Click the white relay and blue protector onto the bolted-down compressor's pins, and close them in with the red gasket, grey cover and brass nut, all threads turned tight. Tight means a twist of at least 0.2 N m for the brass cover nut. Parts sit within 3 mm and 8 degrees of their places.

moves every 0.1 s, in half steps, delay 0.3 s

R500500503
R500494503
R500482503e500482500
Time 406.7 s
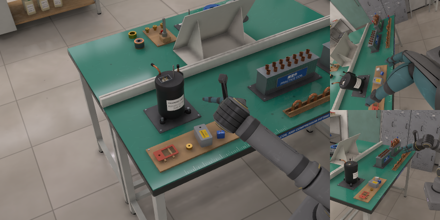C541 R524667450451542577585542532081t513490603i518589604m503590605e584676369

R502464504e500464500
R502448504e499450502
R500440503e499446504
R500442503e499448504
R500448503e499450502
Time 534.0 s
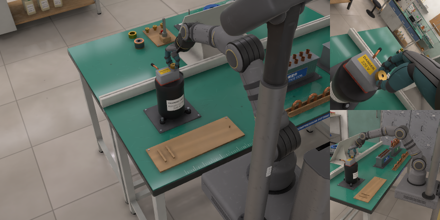C541 R490712560500600500442500582017t510524604i521553605m507554606e542645473

hold
hold
Rt511526489i497486495m500486493
R502498501498504499500
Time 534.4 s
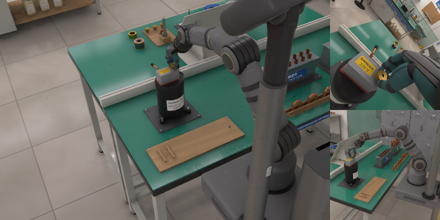C541 R490712560499600500453499588015t508525603i520554605m504553605e539645470

R500498500498522499500
R500498500500538500500
R500498500500534500500
Rt513527489i498485495m501487494
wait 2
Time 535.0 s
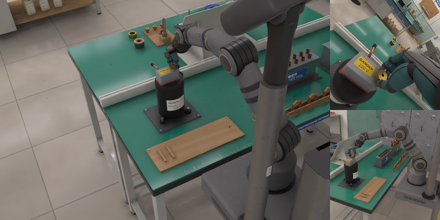C541 R490712560500600500463500593015t508525603i520554605m503552605e537645469

hold
R500500500500522500500t515527488i496485494
R498500499500540500500
R498498499500536500500
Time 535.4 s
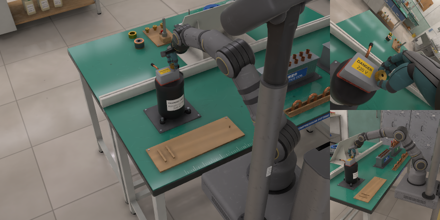C541 R490712560500600500470500595015t508526603i521553605m505553605e535646468

hold
R502500501500508500500
hold
hold
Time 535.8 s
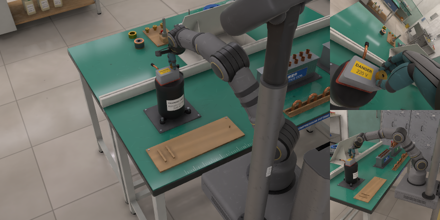C541 R490712560500600500486500599016t511525604i520553605m505554605e531647466

R502498501500522500500
R502498501500540500500
R502498501501536498500
R502498501501522498500t513528487m499484492
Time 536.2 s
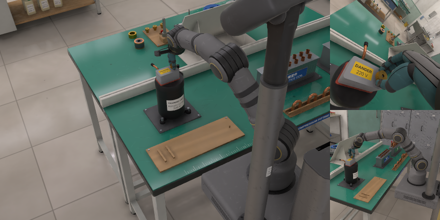C541 R490712560500600500488500599016t511525604i520553605m505554605e530647466

R502498501500508500500
hold
hold
R502498501500522500500m501485493
